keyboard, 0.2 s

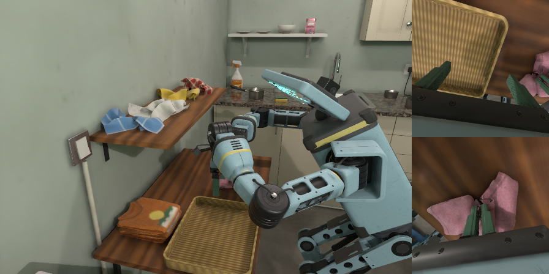R 125 645 1115, -3 100 2, -83 -3 56, 7. L 47 553 916, 0 100 0, 25 0 97, 110. Base. Camera 1491, 0 37 93, 100 1 0

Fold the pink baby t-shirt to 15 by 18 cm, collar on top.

-
